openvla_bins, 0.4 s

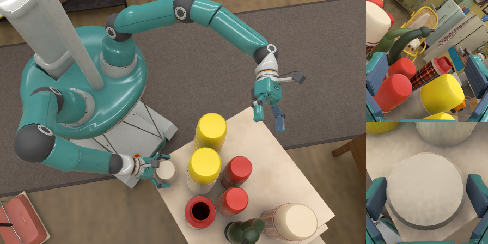R -53 189 1071, 79 22 57, 1 93 -37, 96. L 238 13 771, -6 93 -36, -73 -29 -62, 96. Camera 1094, -1 -37 -93

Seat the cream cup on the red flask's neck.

128 128 128 128 128 130 178 128 128 128 128 128 128 255
